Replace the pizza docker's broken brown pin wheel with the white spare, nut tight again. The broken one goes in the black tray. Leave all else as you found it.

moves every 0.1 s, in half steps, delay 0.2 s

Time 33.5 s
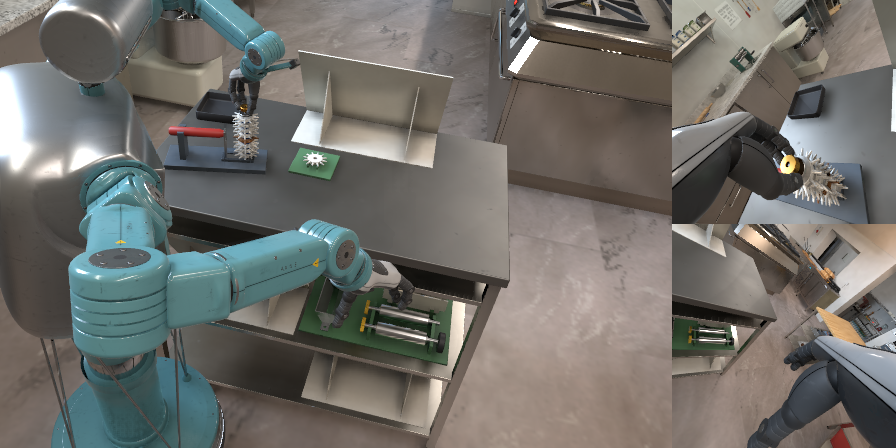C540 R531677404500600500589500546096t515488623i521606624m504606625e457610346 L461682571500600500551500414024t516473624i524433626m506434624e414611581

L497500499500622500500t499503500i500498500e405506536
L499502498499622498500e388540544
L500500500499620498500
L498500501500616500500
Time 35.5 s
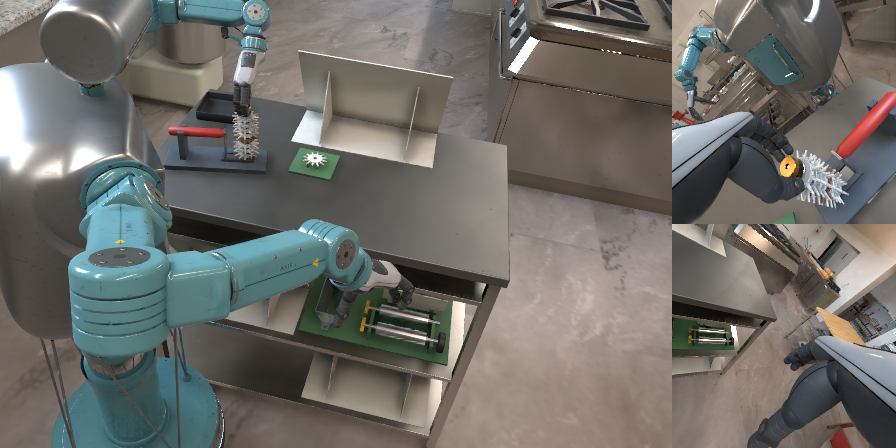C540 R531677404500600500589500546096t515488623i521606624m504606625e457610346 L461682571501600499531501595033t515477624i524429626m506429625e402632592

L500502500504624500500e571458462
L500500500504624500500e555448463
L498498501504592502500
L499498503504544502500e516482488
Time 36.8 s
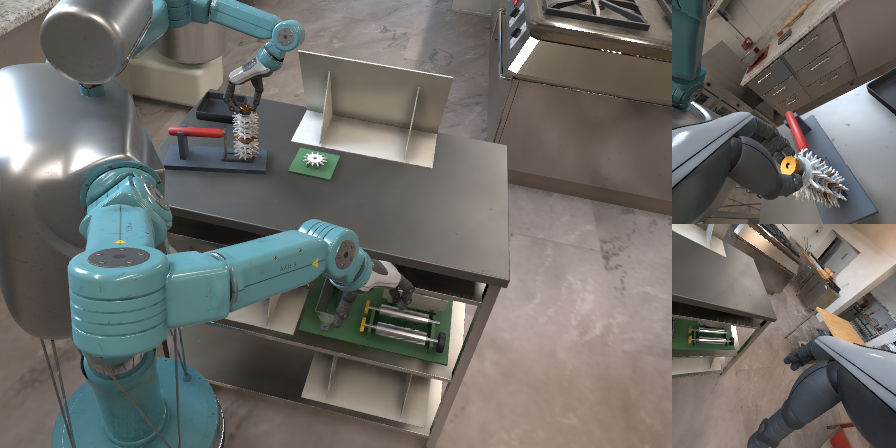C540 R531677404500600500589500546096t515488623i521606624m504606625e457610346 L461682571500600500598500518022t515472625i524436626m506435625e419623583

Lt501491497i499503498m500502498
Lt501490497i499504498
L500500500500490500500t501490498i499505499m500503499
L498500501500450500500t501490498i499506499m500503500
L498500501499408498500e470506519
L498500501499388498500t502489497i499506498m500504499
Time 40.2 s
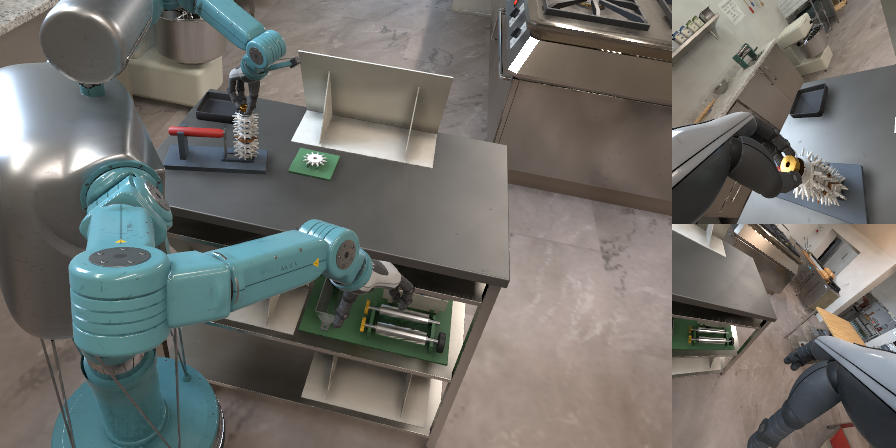C540 R531677404500600500589500546096t515488623i521606624m504606625e457610346 L461682571500600500575500434017t516470624i524436625m506438624e418611579

hold
L500500500500502500500t501493498i499505499m500503499
L500500500500504500500t500498500i500502500m500501500
L500500500500512500500t500501500i500499500m500499500
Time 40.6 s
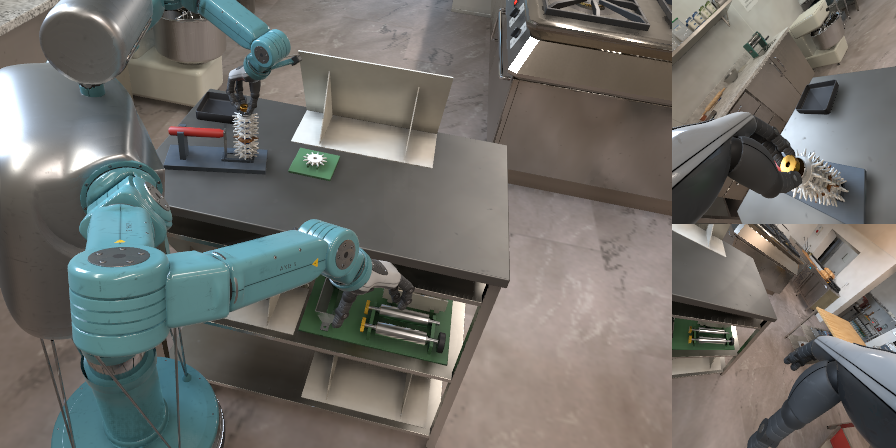C540 R531677404500600500589500546096t515488623i521606624m504606625e457609346 L461682571500600500576500435017t516470624i524436625m506438624e418611579

L500500500500524500500t500501500i500499500
L500500500500560500500t500501500i500498500m500498500e476488508
L500500500500598500500t500502500i500498500m500497500
L497500499500618500500t500506499i500494499m500493500e431492529
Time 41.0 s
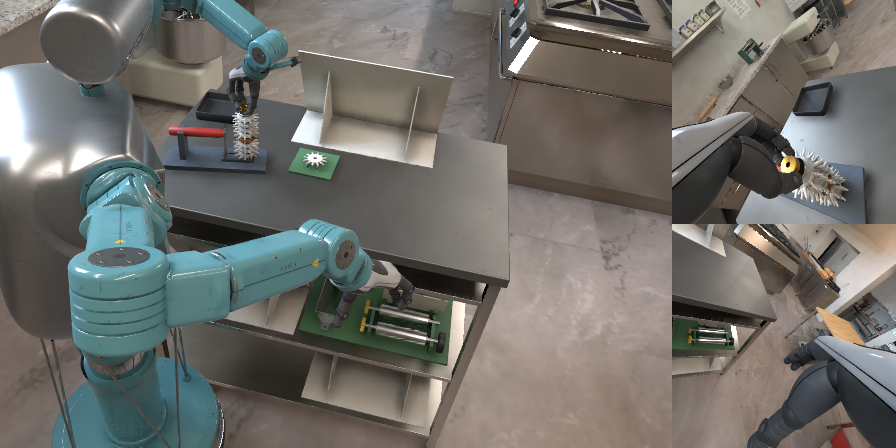C540 R531677404500600500589500546096t515488623i521606624m504606625e457609346 L461682571500600500566500425021t516471625i524435626m505437624e415610580

L497500499500622500500t500506500i500495500m500492501
L499500498500622500500t500504500m501495501
L499500498500622500500e380558550
L498500501500622500500
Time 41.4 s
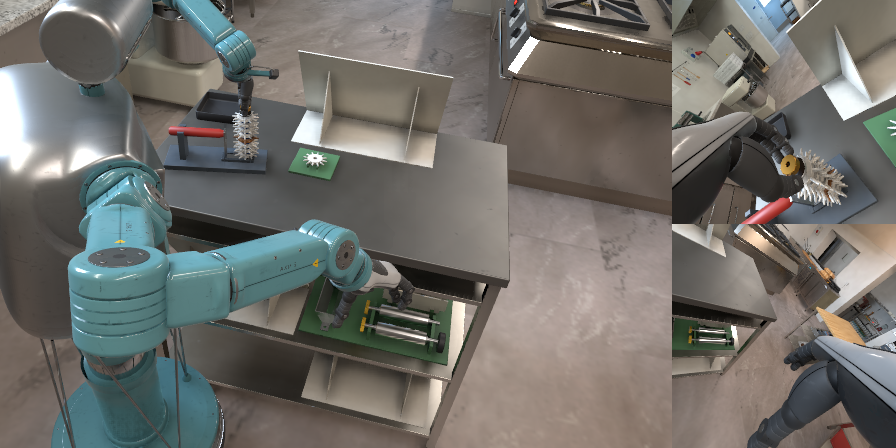C540 R531677404500600500589500546096t515488623i521606624m504606625e457609346 L460682571500600500488500401032t515477624i524429625m506429625e399611587

L498500504500618500500
L499500503499610498500
L501500502497602499500
L499500503497598499500
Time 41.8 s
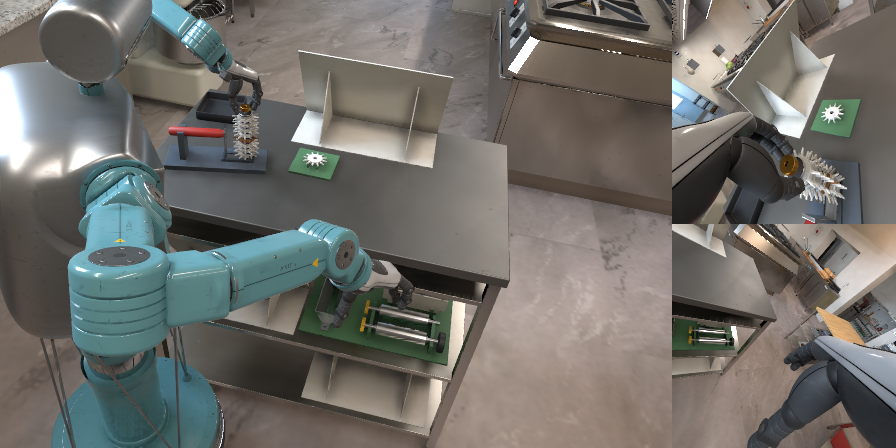C540 R530677404500600500589500546096t515488623i521606624m504606625e457609346 L460682571499600501416500445034t515477624i524429626m506429625e374626593

L499500503499594498500
L502500503499590498500
L502500503498590501500
L502500503500590500500e534510509
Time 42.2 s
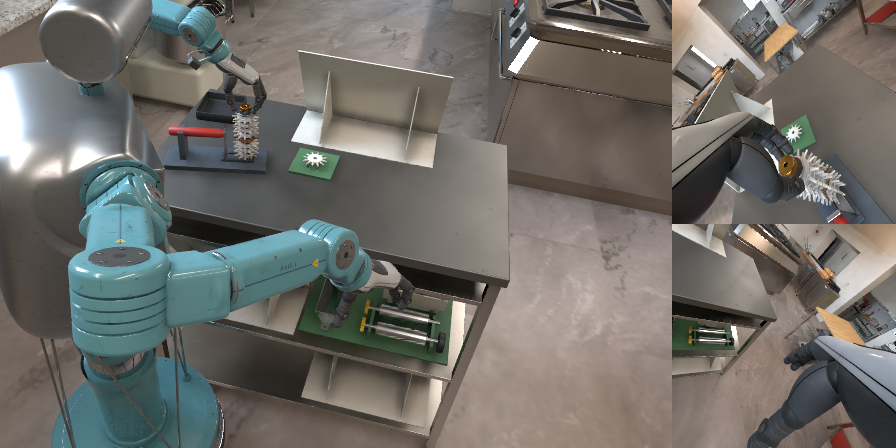C540 R531677404500600500589500546096t515488623i521606624m504606625e457609346 L460682571500600501401500512034t515477624i524429626m506429625e367631593

L501500502500594500500
L500502500500604500500
L502498499500616500500
L502500499500622500500
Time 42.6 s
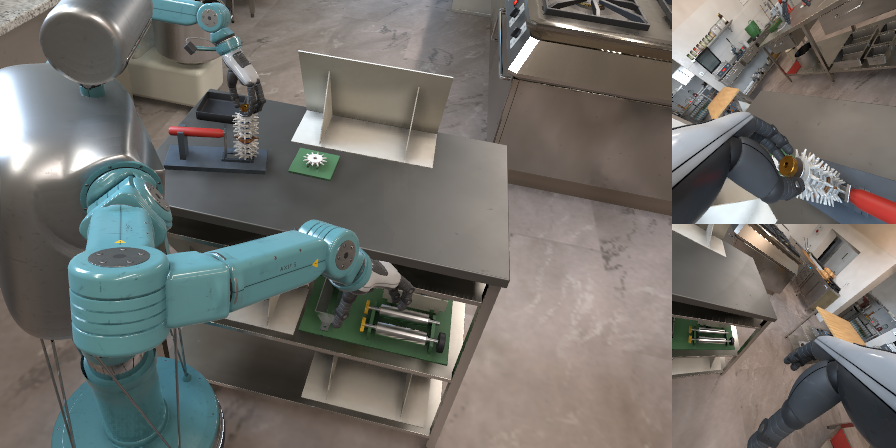C540 R531677404500600500589500546096t515488623i521606624m504606625e456610346 L460682571500600501430499571034t515477624i524429626m506429625e377632594

L502500499500624500500
L502500499500624500500e612492479
L502500499501622502500
L500500500503622501500e593484467
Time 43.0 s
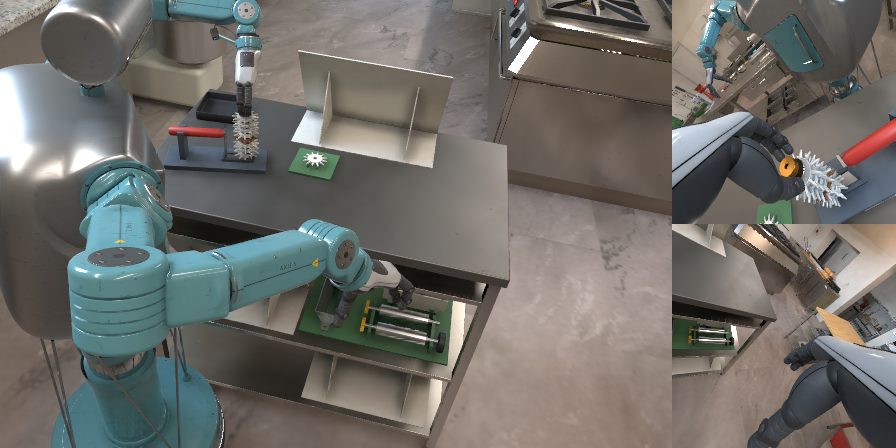C540 R531677404500600500589500546096t515488623i521606624m504606625e457609346 L460682571501600499509500600034t515477624i524429626m506429625e399631592

L500502500503622501500e580482466
L501500502504624500500e562456463
L500500500506612501500
L498498501504568502500e522474482
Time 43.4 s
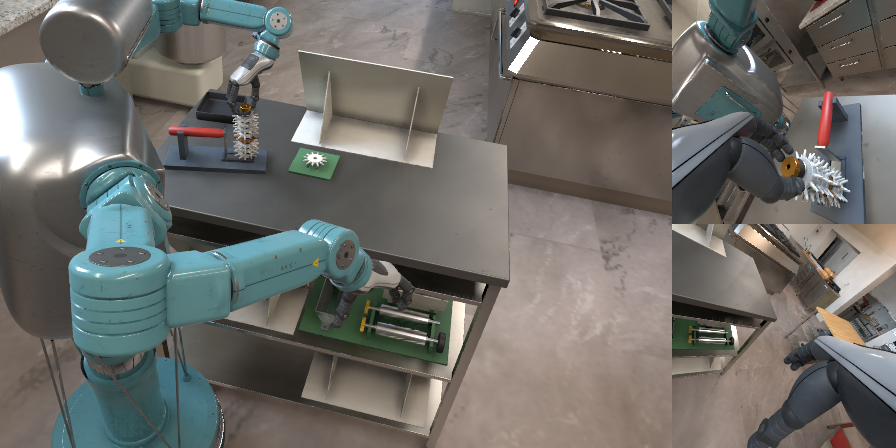C540 R531677404500600500589500546096t515488623i521606624m504606625e457609346 L461682571501600498583500556034t515477624i524429626m506429625e416627586

L499500503501526502500
L499500503
hold
Lt500498500i500502500
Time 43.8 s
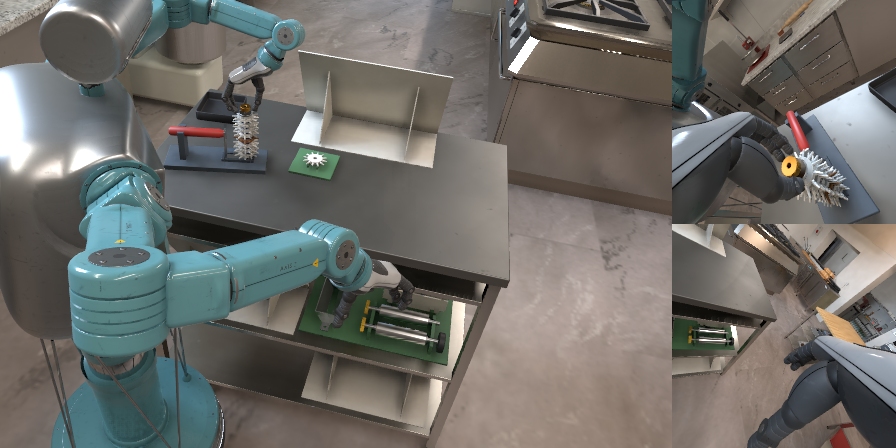C540 R531677404500600500589500546096t515488623i521606624m504606625e457609346 L461682571500600499599500517034t515477624i524429626m506429625e419624583

Lt500494500i500506500m500505500
Li500506500
Lt500495500i500506500m500505500
Lt499500500i500505500m500505500
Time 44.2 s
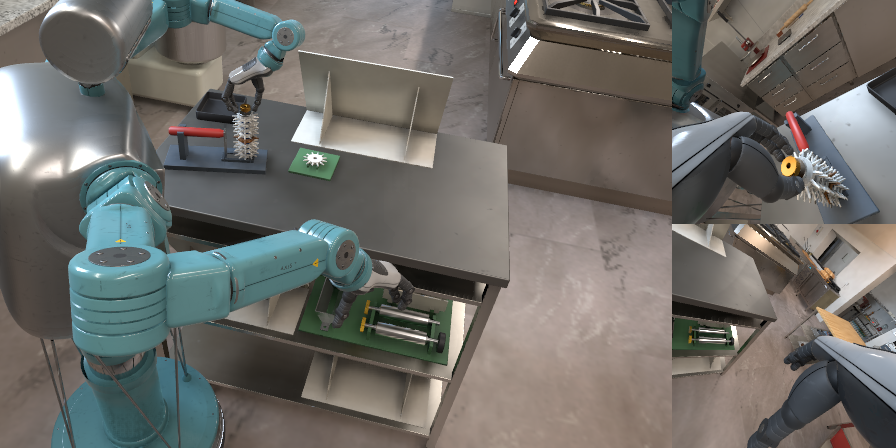C540 R531677404500600500589500546096t515488623i521606624m504606625e457609346 L461682571500600500599500517028t515474625i524432626m506431625e419624583

Lt500499500i500502500m500501500
Lt500495498i499502499m500501499
Lt501490497i499503498m500502498
Lt501489497i499504498
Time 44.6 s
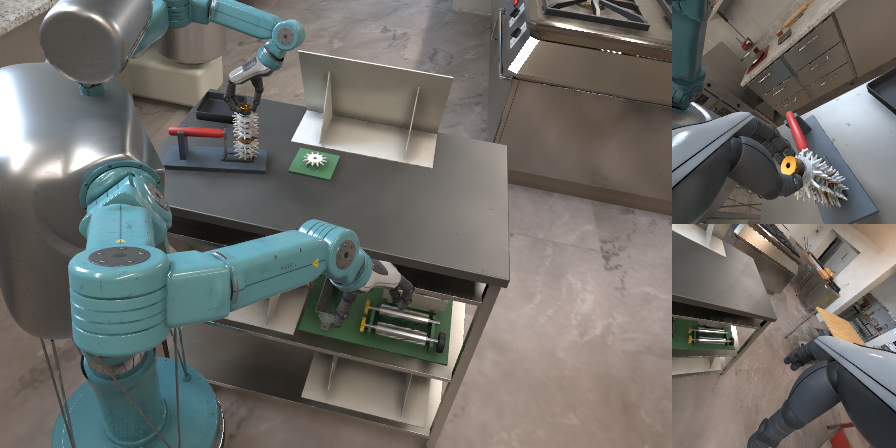C540 R531677404500600500589500546096t515488623i521606624m504606625e457609346 L461682571500600500599500517021t515472624i524437625m506435625e419624583

L500500500500470500500i499505499m500503500
L498498501500426500500t501490498i499506499m500503500
L498498501500396500500e460510523
L498500501500386500500t502489497i499506498
L498500501500384500500m500503498e428500531
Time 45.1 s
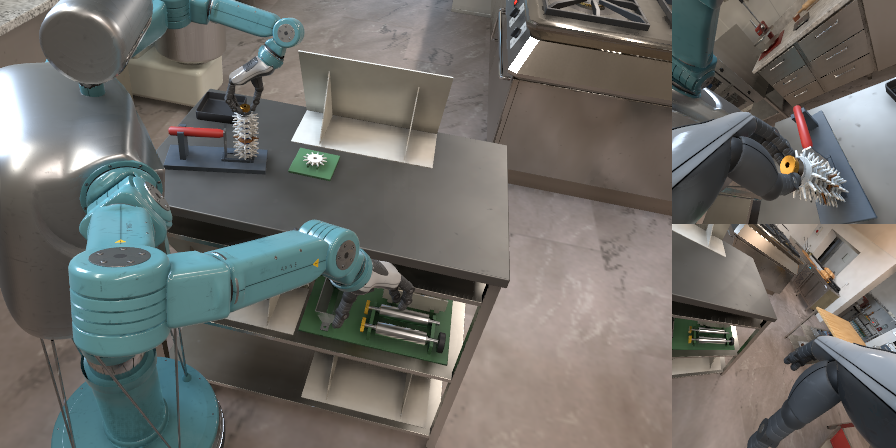C540 R531677404500600500589500546096t515488623i521606624m504606625e457609346 L461682571500600500587500549019t514471624i524437625m507437625e415625586

L498500501500386500500
L498498501500386500500
L497498499499384498500e393506522
L497498499499384498500
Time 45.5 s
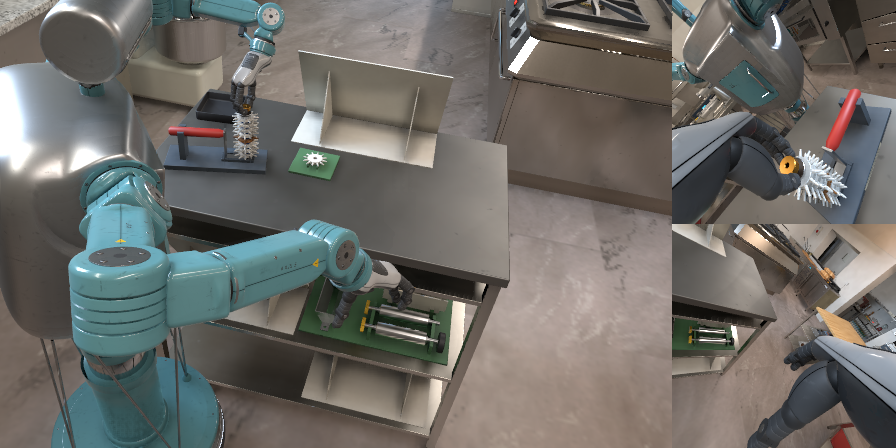C540 R531677404500600500589500546096t515488623i521606624m504606625e457609346 L461682571499600501523499597018t513470624i524438625m507437624e398626592

L497500499499386498500t504490498m499504499
L497500499499390498500e403506500
L497498499499396498500
L498498497499404498500
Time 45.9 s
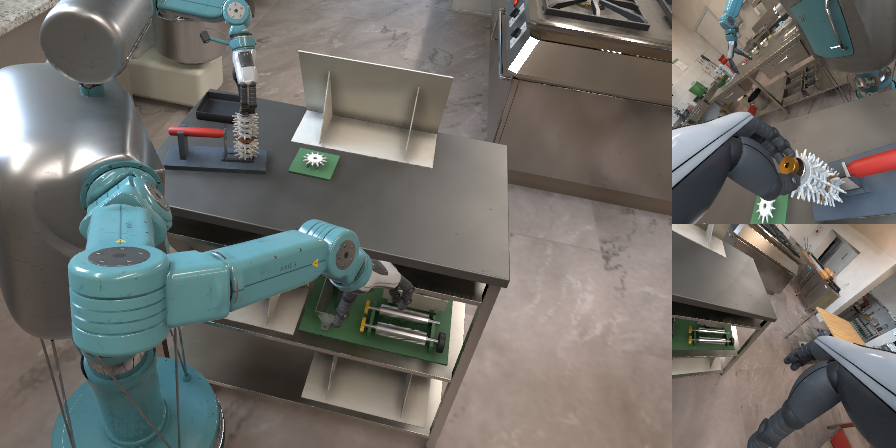C540 R531677404500600500589500546096t515488623i521606624m504606625e457609346 L460682571499600501444499583018t514470624i524437625m506436624e377628594

L498500497499408498500e453524497
L498500497502410499500
L499500498502410499500e491514501
L499500498502410499500
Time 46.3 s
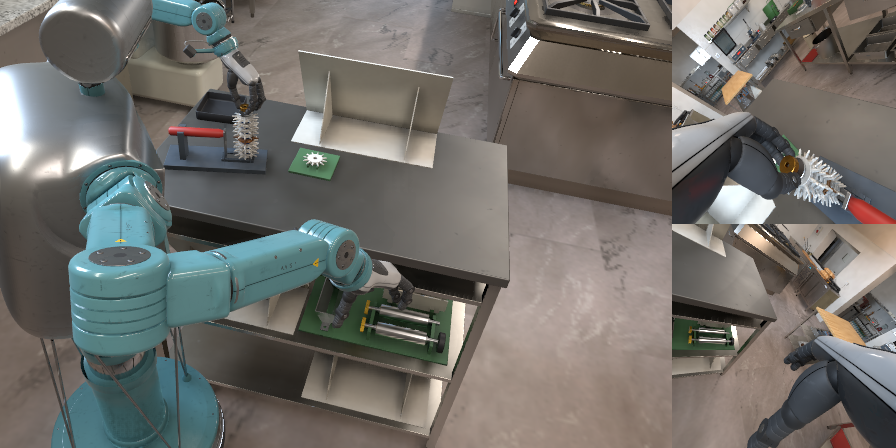C540 R531677404500600500589500546096t515488623i521606624m504606625e457609346 L460682571499600500404499527018t514470624i524437625m506436624e367631593

Re501500502 L499500498500408500500e532500506
L499500498500400500500
L500500500502394499500
L502500499503388501500
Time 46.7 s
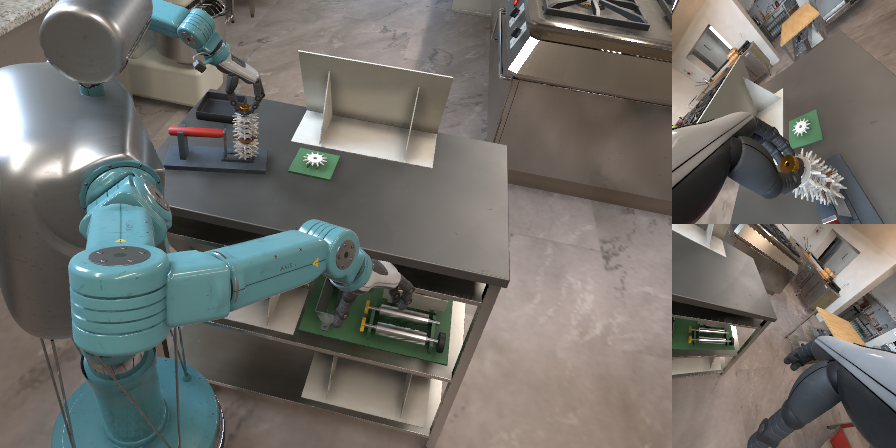C540 R531677404500600500589500546096t515488623i521606624m504606625e457609346 L460682571499600499407499462018t515470624i524436625m506436624e373630594

L501500497503386501500e626448482
L502498499503386501500
L500498500503386501500e611454463
L502500499501386502500e600454456
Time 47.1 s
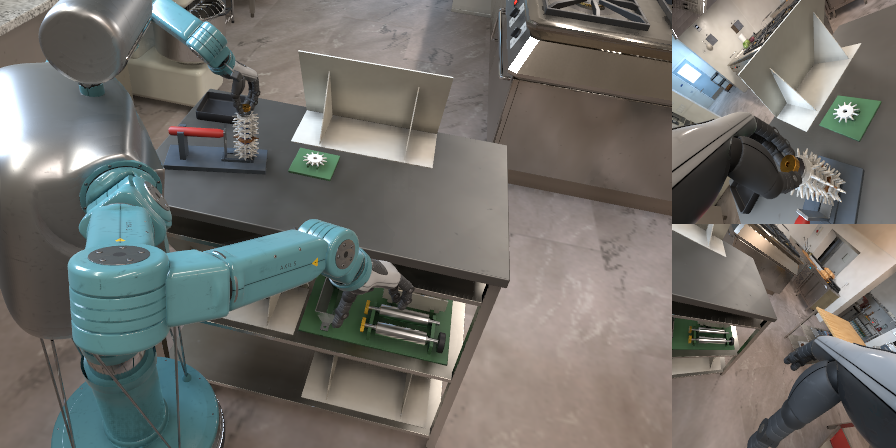C540 R531677404500600500589500546096t515488623i521606624m504606625e457609346 L460682571500600499463499407018t516470624i524436625m506437624e396622591

L502498499501384502500e586446448
L500498500501384502500t500491497e571458451
L500498500503394501500e554472459
L500494500501434502500e530476472
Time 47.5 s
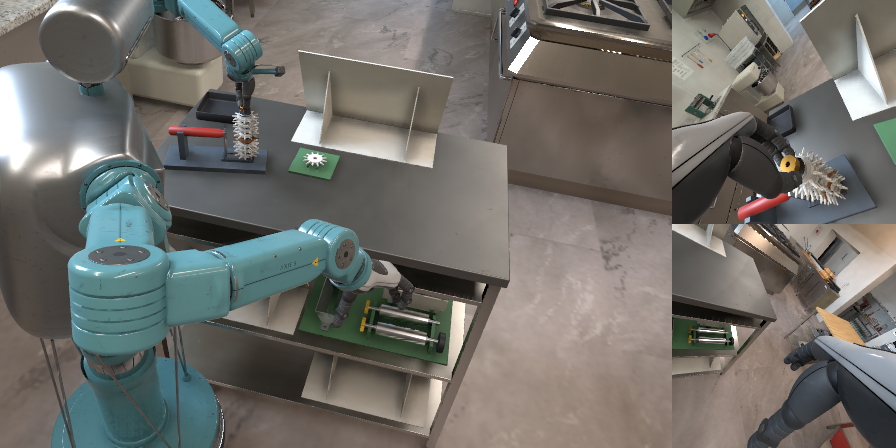C540 R531677404500600500589500546096t515488623i521606624m504606625e457609346 L461682571500600499544499410018t516470624i524436625m506437624e414612582

L500490500500474500500
L500492500
hold
hold
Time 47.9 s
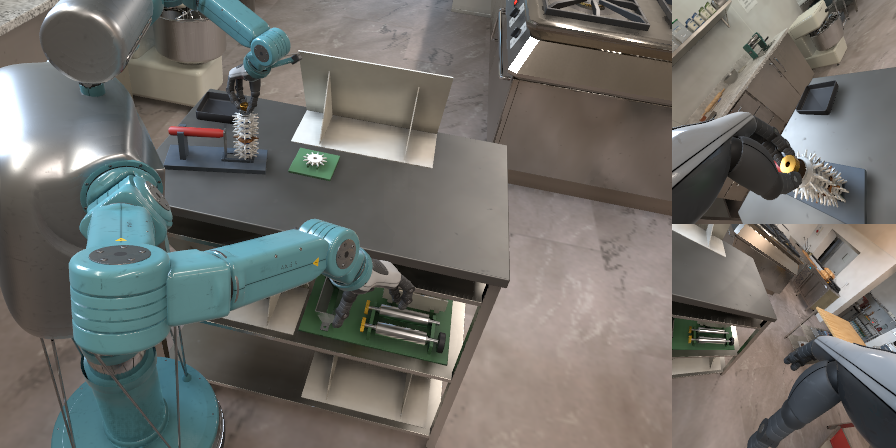C540 R531677404500600500589500546096t515488623i521606624m504606625e457609346 L460681571500600500577500436018t516470624i524436625m506437624e417609578

hold
hold
L500488500
L502478499t499491498m500504498
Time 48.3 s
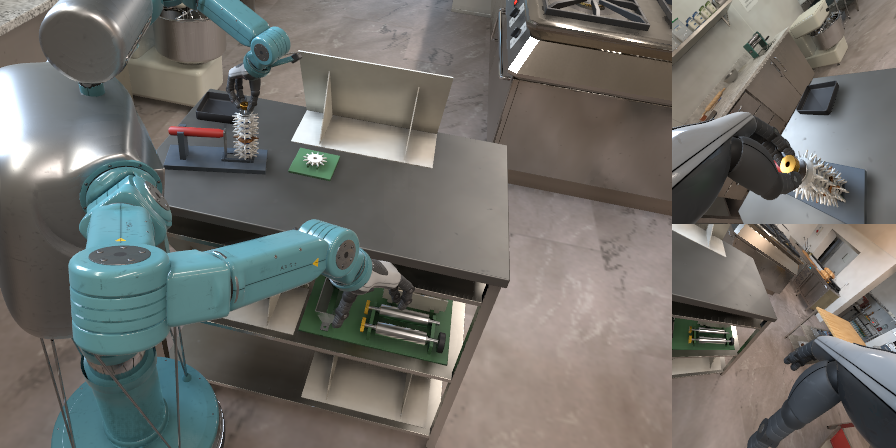C540 R531677404500600500589500546096t515488623i521606624m504606625e457609346 L461681571500600500576500435018t516470624i524436625m506437624e417609578

L507468493500506500500
L516466480501512502500
L539482457500522500500e535472459
L560504434500534500500e557474440
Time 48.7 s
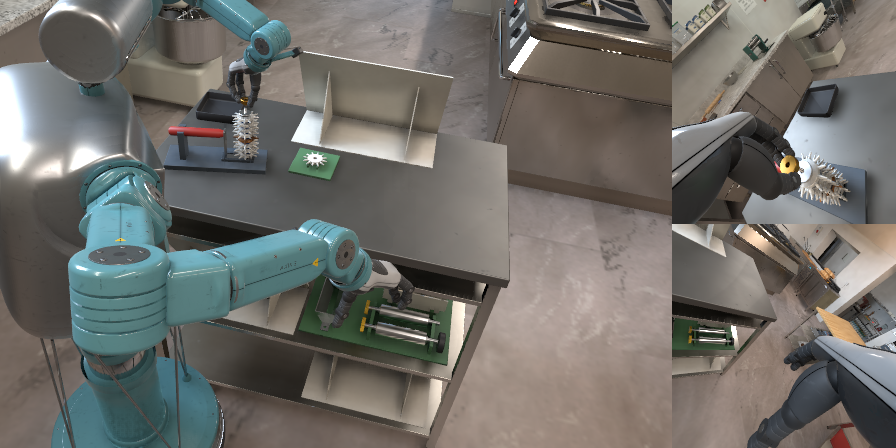C540 R531677404500600500589500546096t515488623i521606624m504606625e457609346 L462675569500600500573500432018t514470624i524437625m506438624e418607577

L569532426500542500500t501494498i500504499m500502499e567496441
L564556429500546500500t501492498i500505499e565516450
L553576441500550500500t501491498m500503499e559538465
L543590452499552498500t501490498i499506499m500504499e548552482
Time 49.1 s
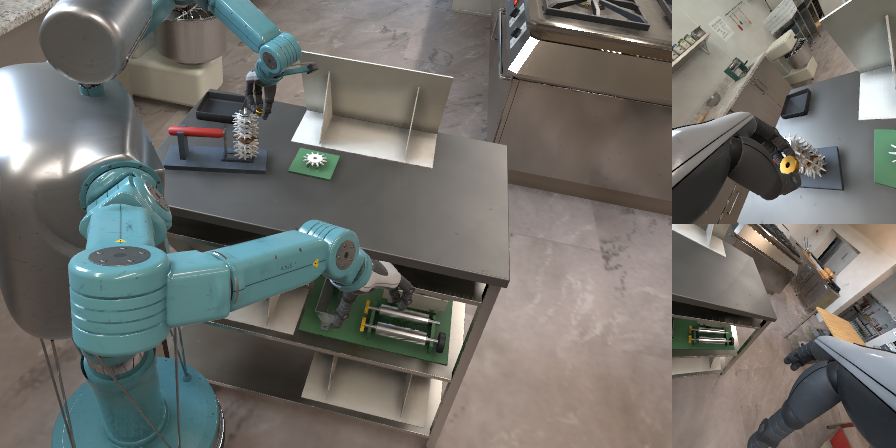C540 R531677404500600500589500546096t515488623i521606624m504606625e457609346 L475680555500600500552500414018t514471624i524437625m506438624e431605565

L535602462499552498500
L525606472499552498500i499507498m500505498
L517606482499552498500t501489498e520566506
L510598489499550498500e509578522
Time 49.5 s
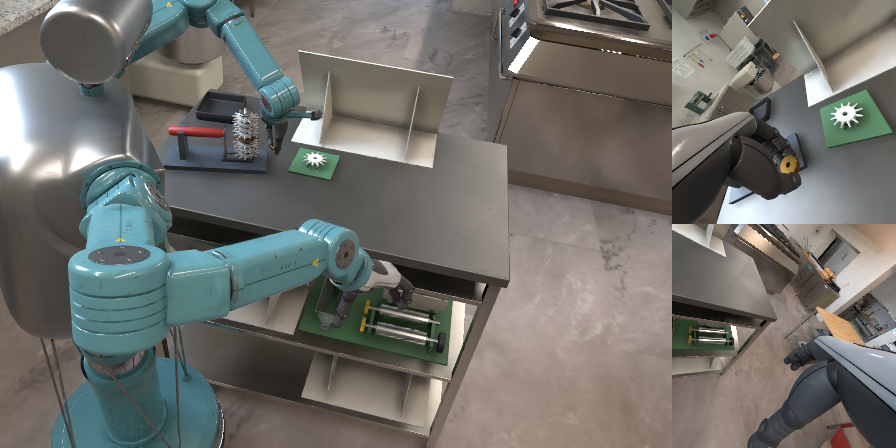C540 R531677404500600500589500546096t515488623i521606624m504606625e457609346 L483701546499600500517500401018t514470624i524437626m506438624e440616561

L504580495499546498500e495576534
L502560499499540498500e490562530
L498542501500528500500e491540520
L498530501500518500500e492528514
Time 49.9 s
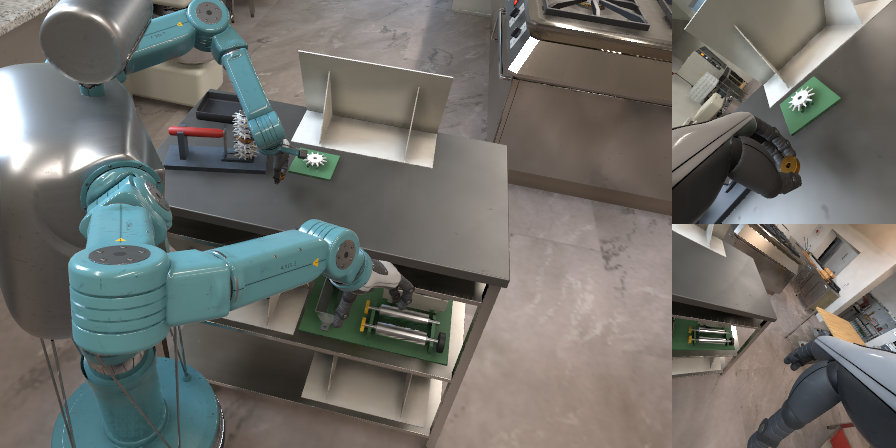C540 R531677404500600500589500546096t515488623i521606624m504606625e457609346 L485718545500600500483500401018t514471625i525438625m506438624e441631566

L500520500e493524511
L500516500e495522508
hold
hold
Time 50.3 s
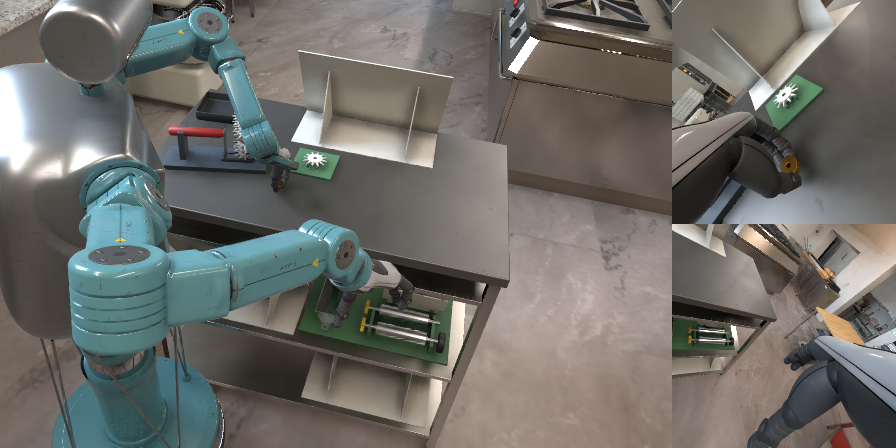C540 R531677404500600500589500546096t515488623i521606624m504606625e457609346 L484723545499600500475500403018t514471625i525438625m506438624e440636568

hold
Lt502489497
hold
L500502500
hold
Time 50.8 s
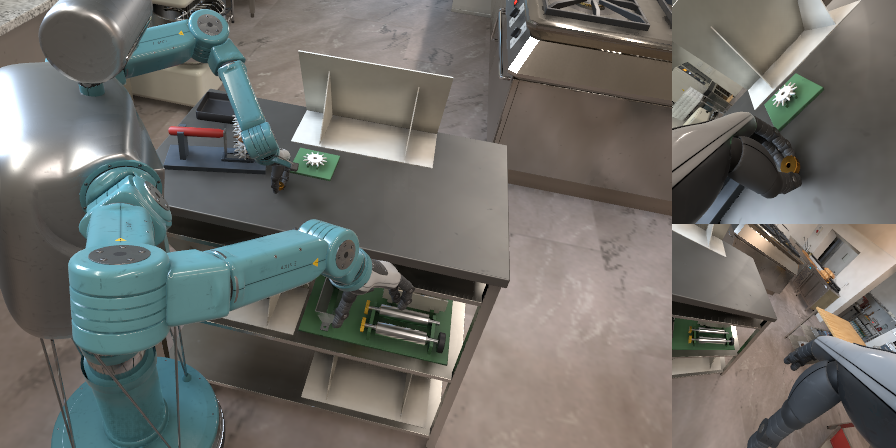C540 R531677404500600500589500546096t515488623i521606624m504606625e457609346 L484723545499600500475500403018t514471625i525438625m506438624e440637568

hold
L500504500t501494498i499503499m500502499
Lt500501500i500501500m500501500
L500506500i500499500m500499500
L500508500t500502500i500498500m500498500
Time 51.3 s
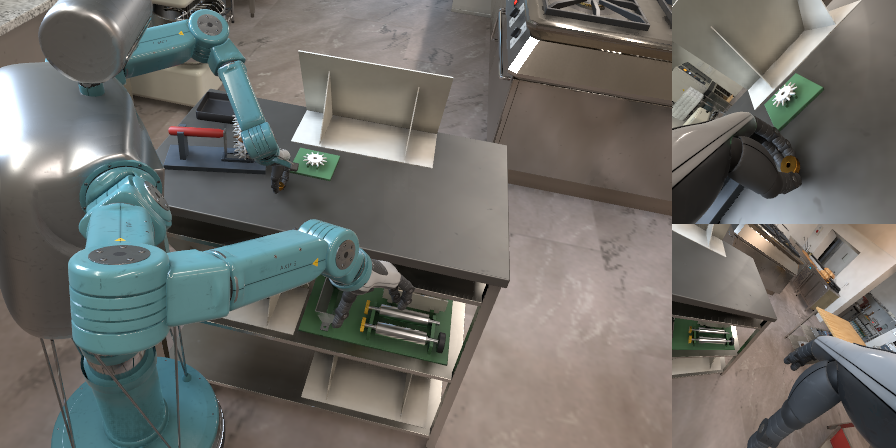C540 R531677404500600500589500546096t515488623i521606624m504606625e457609346 L484723545500600500475500403018t514471624i524437625m506438624e440637568

L500510500t500502500i500497500m500497500
Lt500503500i500497500m500497500
L498510501t501510500i500489500m500491500
Lt502515500i500484500m500489501
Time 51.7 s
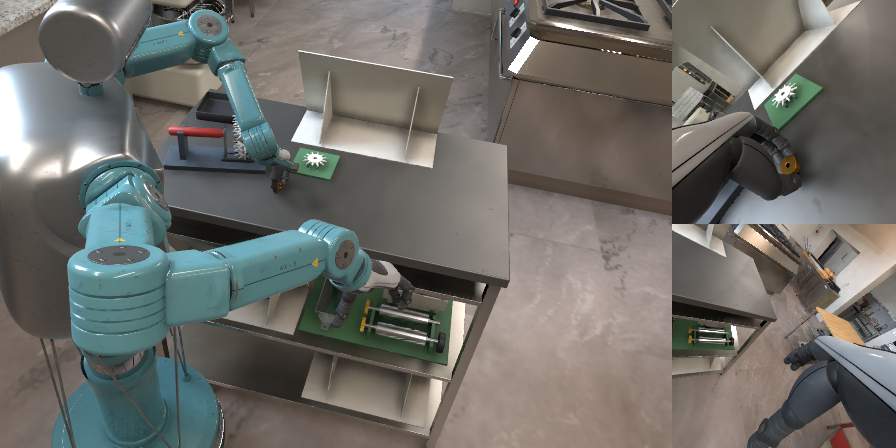C540 R530677404500600500589500546096t515488623i521606624m504606625e457609346 L485723545500600500475500403021t514472624i524436625m506435624e440637568

Lt502516500i499484500m500492501
Lt502514500i499487500m500496501
Li499491500
L497506499m500498501
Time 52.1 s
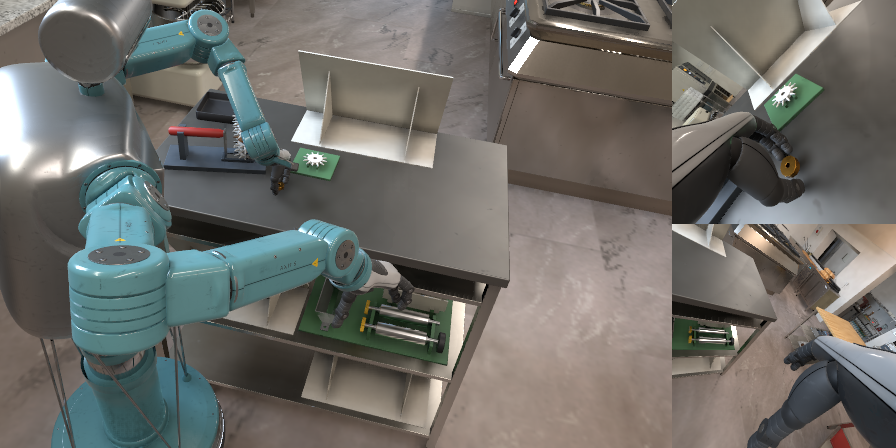C540 R530677404500600500589500546096t515488623i521606624m504606625e457609346 L485723545500600500475500403045t515484624i524423625m506425625e440637568

L497498499t500494500i500500501m500500501
L497484499t500487500i500506500m500502500
L500470500t500482499i500509500m500505499
L500462500
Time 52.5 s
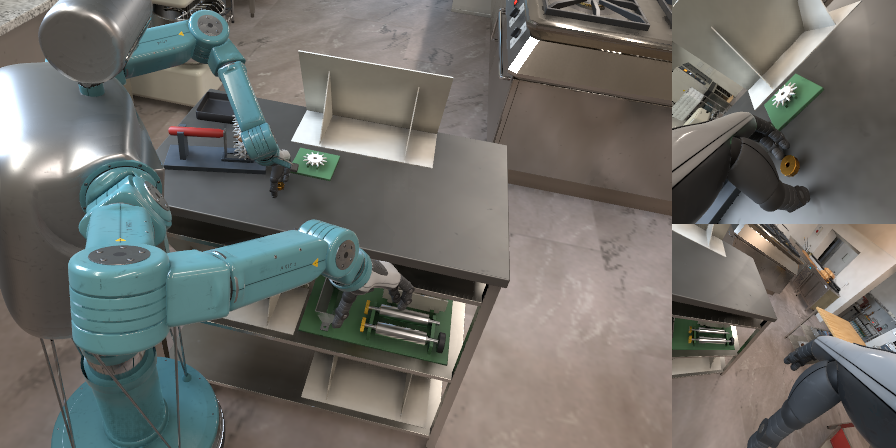C540 R531677404500600500589500546096t515488623i521606624m504606625e457609346 L484723545500600500475500403050t516486624i523417625m506425625e439636568

L500464500t499505501i501502501m500497501
L500472500i501499500m500495501
L500486500
hold
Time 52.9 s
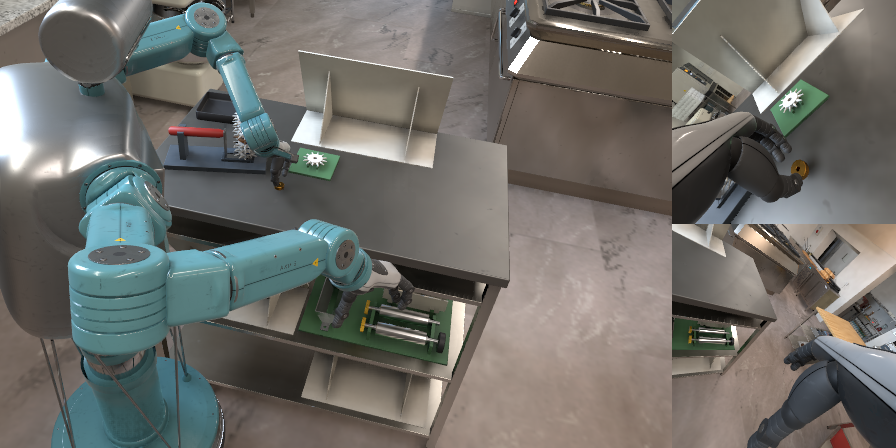C540 R531677404500600500589500546096t515488623i521606624m504606625e457609346 L484715545500600500475500403036t515476624i524425626m506427625e438632570

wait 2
Lt500501500i499499501m500501500
Lt500507501i498492502m499510495
Lt500516501i496481501m499525479
Lt500524499i494479499m500531459
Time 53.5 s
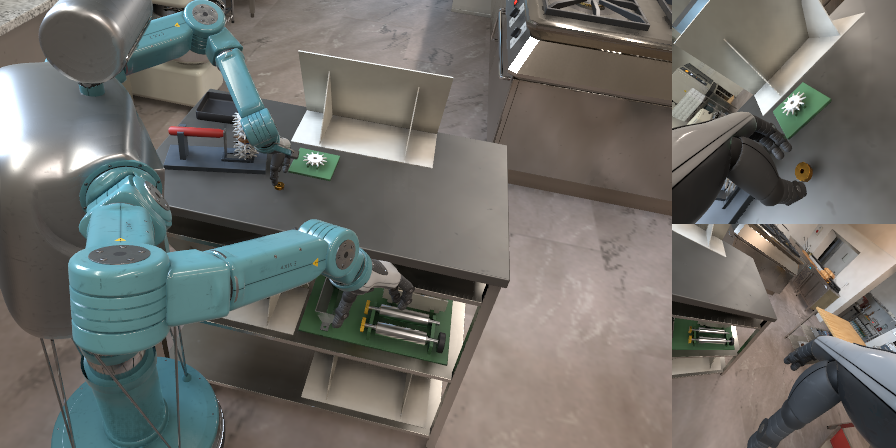C540 R531677404500600500589500546096t515488623i521606624m504606625e457609346 L484714545500600500476500403044t515483625i524423626m506424625e438632570

Lt501519499i495482498m500520461
Lt501513498i495491498m501507472
Lt500508498i497494498
Lm501501494
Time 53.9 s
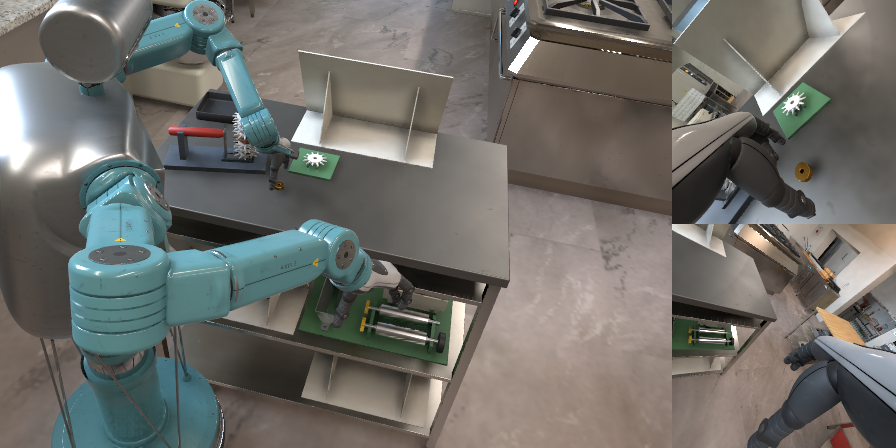C540 R531677404500600500589500546096t515488623i521606624m504606625e457609346 L484714545500600500476500403064t515507625i518399625m505456583e438632570

Lt500503499
L500496500t500492501i500509501
L500484500t500486501i500515501
L499470503499500498500t500485500i500516496
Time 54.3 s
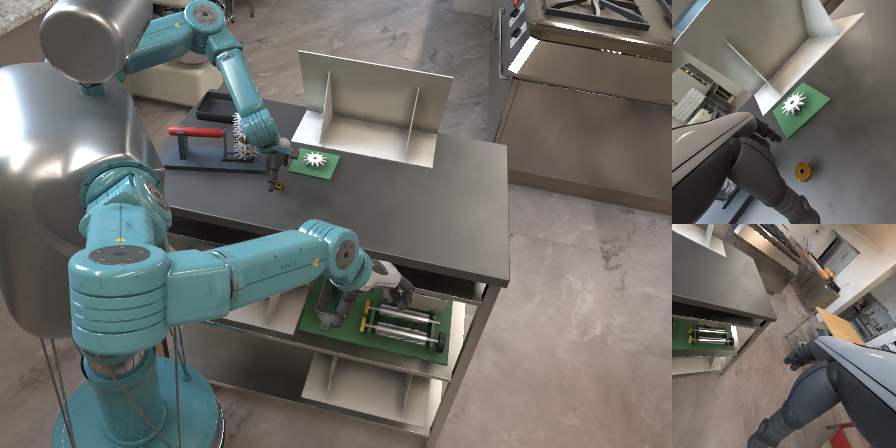C540 R531677404500600500589500546096t515488623i521606624m504606625e457609346 L484714545499600500476500403071t515512623i515395624m506457575e438632570

L498458504t500488494i500513488e489468505
L496448505t500489487i500506492
L492436510t500495493i500504492
L486430516499500498500t500497494i500503495
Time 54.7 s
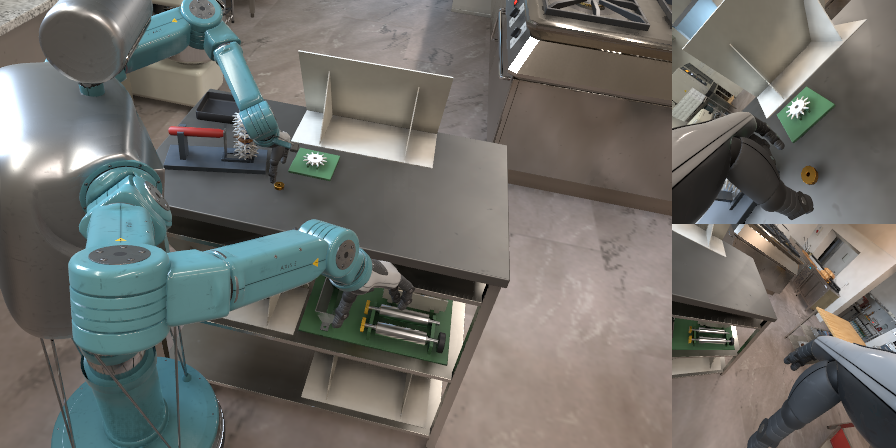C540 R531677404500600500589500546096t515488623i521606624m504606625e457609346 L484707545500600500475500403042t515494621i515417617m507457575e435626571

L479430523501500497500t500498497i500502498
L472434527t500494496i500503500m500500498
L469440534t500498497i500499500m499500500
L463446540500500500500t500499501i500503499m500500499e442468527
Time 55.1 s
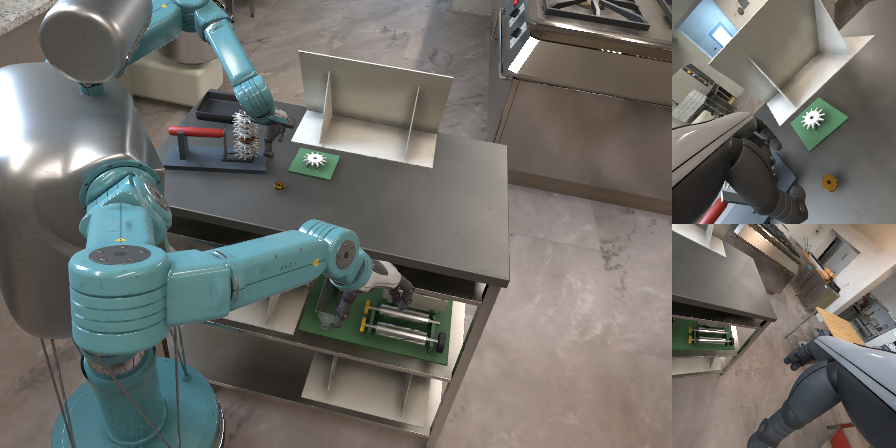C540 R531677404500600500589500546096t515488623i521606624m504606625e457609346 L481693549502600500475500403035t515488613i515419612m507457575e427618576

Re501508497 L458454546t500497501i500505498m500500497e432474531
L455462549499498498500t500501500i500499500m500500501e427486534
L454472550t500498499i501500500m500500501e426494532
L455480549t500502497i500496499
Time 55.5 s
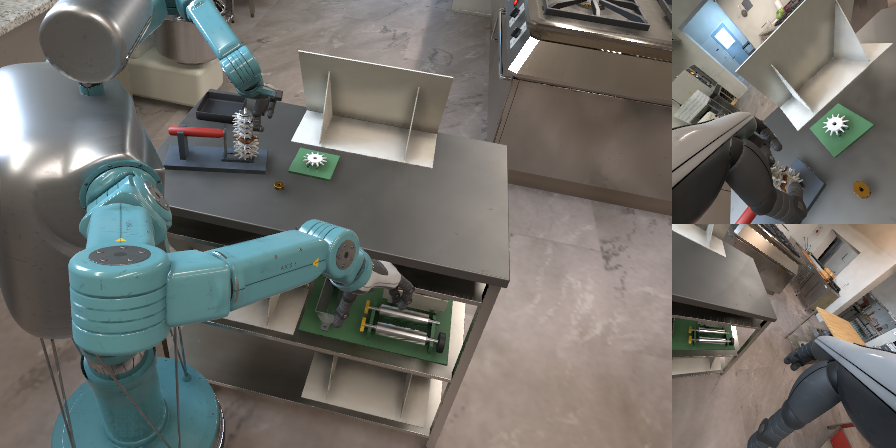C540 R531677404500600500589500546096t515488623i521606624m504606625e457610346 L473682558503600499475500403030t515485612i516423611m506457572e413613583

L461486543
L467492537500500500500
L473496529
L481500522
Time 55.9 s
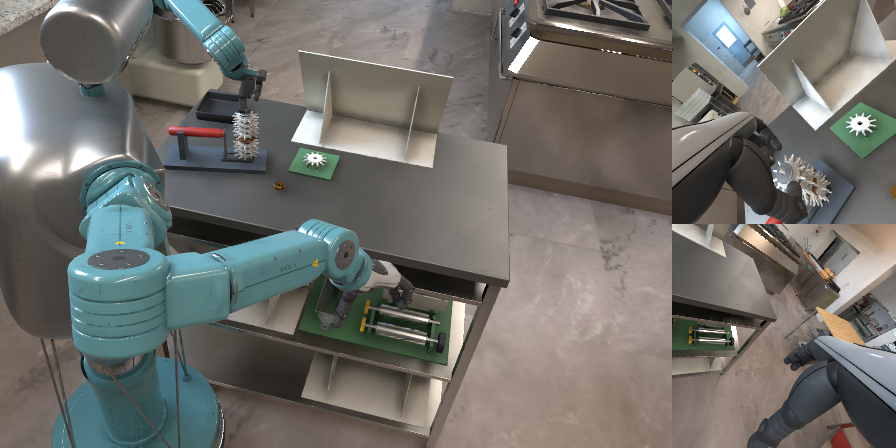C540 R531677404500600500589500546096t515488623i521606624m504606625e457610346 L464678567503600499476500403033t515486610i516420610m506457574e399615588

L490500511
hold
hold
L501518497
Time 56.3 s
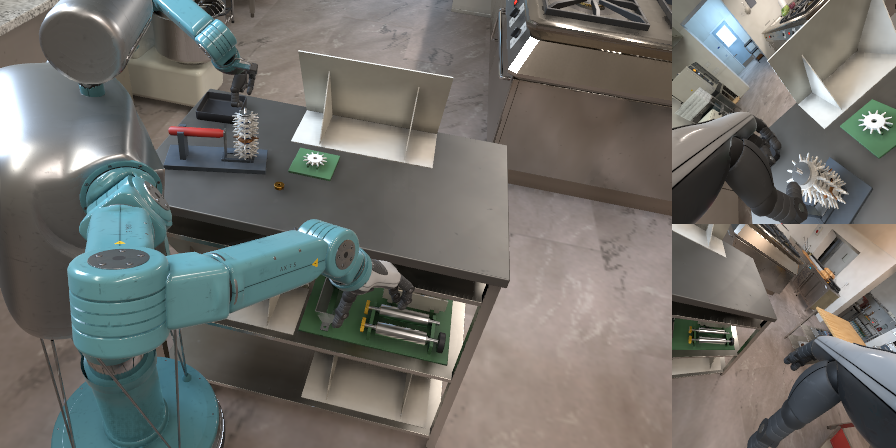C540 R531677404500600500589500546096t515488623i521606624m504606625e457610346 L460678571504600499476500403033t515486609i516419610m506457574e395616590

L501536497
L500544500
L500542500
L500534500
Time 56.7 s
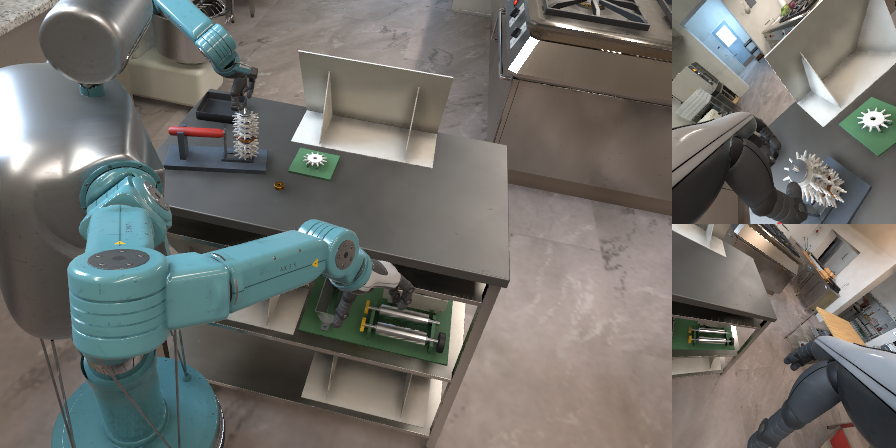C540 R531677404500600500589500546096t515488623i521606624m504606625e457610346 L460683571503600499476500403033t515486609i516419610m506457574e397618590

L500526500e506506501
L500520500e506500498
L500512500
L500506500
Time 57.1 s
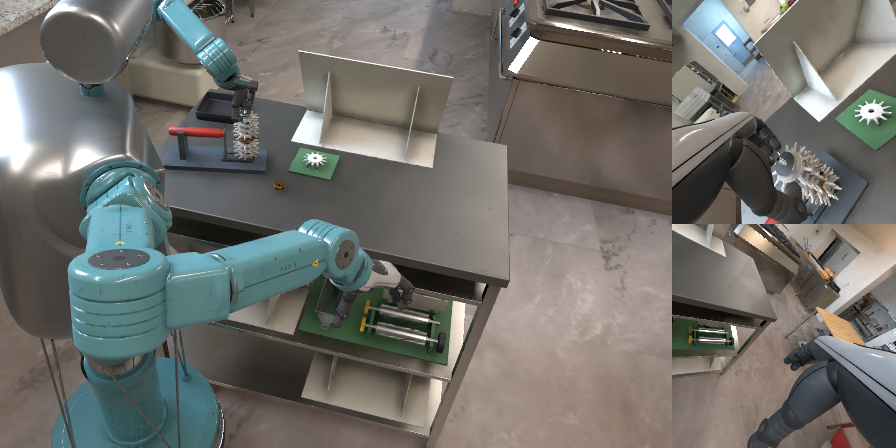C540 R531677404500600500589500546096t515488623i521606624m504606625e457610346 L460689571503600499476500403033t515486609i516419610m506457574e398620590

hold
hold
hold
L500506500t501495497i501505497
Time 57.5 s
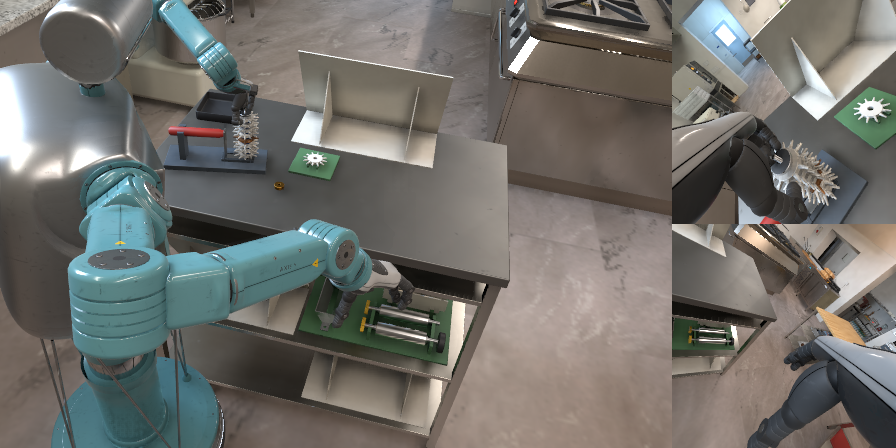C540 R531677404500600500589500546096t515488623i521606624m504606625e457610346 L460691571503600499476500403033t515486609i516419610m506457574e398621590

L500510500
Li501505498
Lt500495499i500504500
Lt500497499i500502499
Lt501493499i501506498m500500498
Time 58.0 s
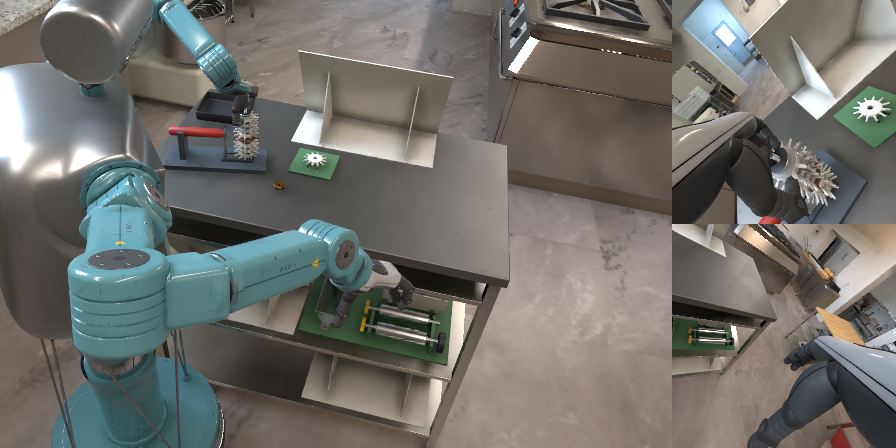C540 R531677404500600500589500546096t515488623i521606624m504606625e457610346 L460692571504600499476500403028t516483607i516423608m506457574e399621590

L500500500t501490498i501510497m500500497
L499498498t501490498i501510497m500500497
L500494500t501490498m500500497
L500492500i501509497m500500497
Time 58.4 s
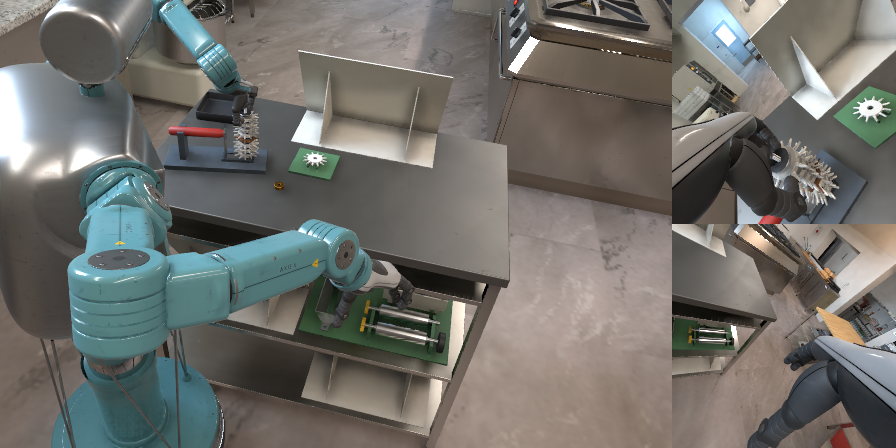C540 R531677404500600500589500546096t515488623i521606624m504606625e457610346 L460691571503600499476500403025t516481606i516425607m506457572e399621590

L500494500t501490497m500500497
Lm500500497
hold
Li501510497m500500497
